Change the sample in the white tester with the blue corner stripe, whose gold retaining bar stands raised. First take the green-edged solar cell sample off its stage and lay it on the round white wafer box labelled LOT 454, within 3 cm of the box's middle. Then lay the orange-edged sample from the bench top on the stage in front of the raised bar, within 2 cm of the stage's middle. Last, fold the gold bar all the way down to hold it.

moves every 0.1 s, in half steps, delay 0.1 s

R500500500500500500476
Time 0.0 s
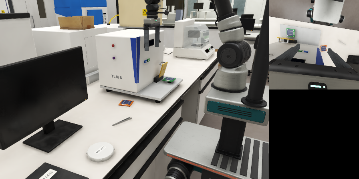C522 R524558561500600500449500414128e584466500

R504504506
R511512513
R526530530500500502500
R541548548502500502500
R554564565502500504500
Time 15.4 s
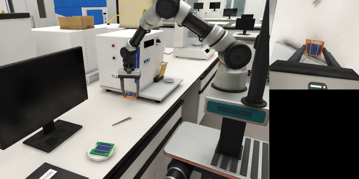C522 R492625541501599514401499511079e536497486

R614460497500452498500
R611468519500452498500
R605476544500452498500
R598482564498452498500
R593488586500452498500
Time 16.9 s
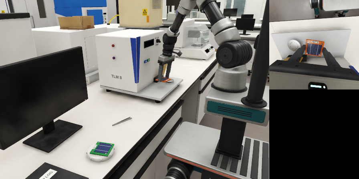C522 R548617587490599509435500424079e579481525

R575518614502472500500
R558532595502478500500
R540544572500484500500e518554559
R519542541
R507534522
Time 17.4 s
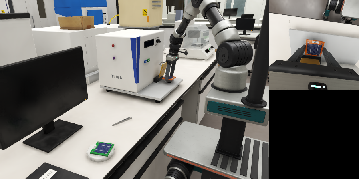C522 R560622607488599507448500415079e588490540

R502520508
hold
hold
hold
hold
R500500500500500500529
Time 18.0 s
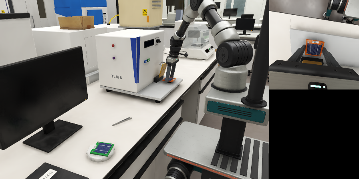C522 R560625609488599507449500414079e588494543

hold
R500498500
hold
hold
hold
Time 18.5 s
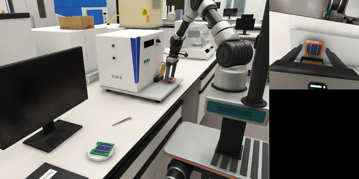C522 R560625609488599507449500414108e588494543

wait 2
R498486500
R496468500502500502500
R490434507504500508500
R483406511507500512500
R469388522509500513500
R458388527509500513500
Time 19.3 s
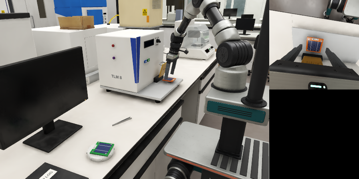C522 R559617609485598509449500414108e590489539

R456410527507500512500
R463438522
R477466515
hold
R496494502500500502500
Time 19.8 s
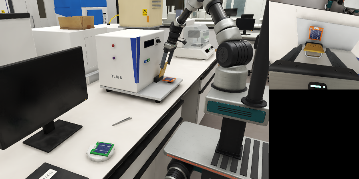C522 R552600614478597513448500414108e592484534

R500500500500500502475
R500500500
hold
hold
R500500502
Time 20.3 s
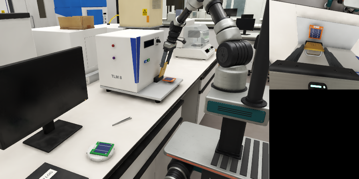C522 R551600614478597513448500414090e592484534

hold
R500500502500500500490
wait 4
R510504495
R521510489
R541524477
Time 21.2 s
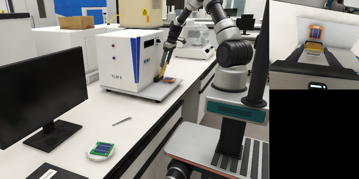C522 R551600614477596513448500414090e592484534

R558538466500500498500
R564556462
R560568464
R550578471
R541582477
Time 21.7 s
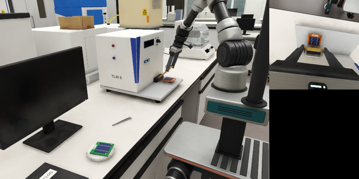C522 R561608608476596514449500414090e598482534

R527574484
R515562491
R510548495
R504534498
R502528500
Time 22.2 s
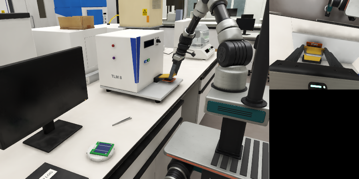C522 R566620605476596514449500414090e600486539

R502524500
R502522500
R500520502
hold
hold
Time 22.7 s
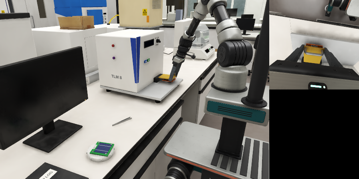C522 R566623605476596514449500414090e601488540

hold
R500502502500500500500
hold
hold
hold
R500500500
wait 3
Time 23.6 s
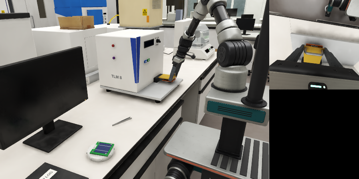C522 R566623605477596514449500414090e601488540

R500500500500500500518
hold
hold
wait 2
R502490500500500498500
R502476500
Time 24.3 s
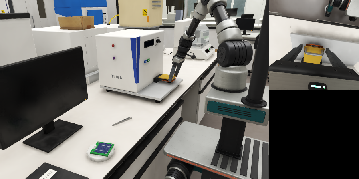C522 R566623605476596514449500414108e601488541

R508446498
R512412493
R521386487
R529374482
R531388480498500498500
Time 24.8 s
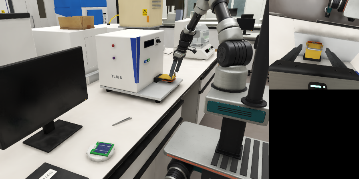C522 R567611604477596514449500414108e601482534

R527414484
R517446489
hold
R504490498
hold
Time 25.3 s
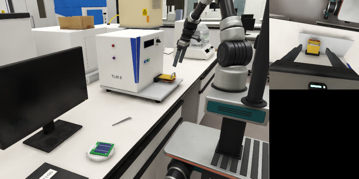C522 R572595602478597513449500414108e603474523

hold
hold
hold
hold
hold
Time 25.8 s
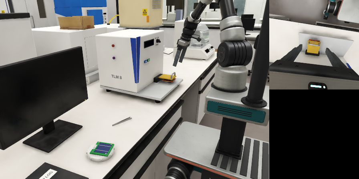C522 R572594601478597513449500414108e603473523

hold
hold
hold
hold
hold
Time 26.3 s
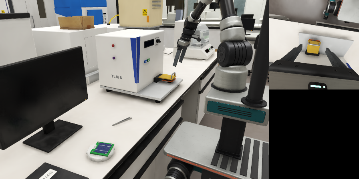C522 R572594601478597513449500414108e603473523

done
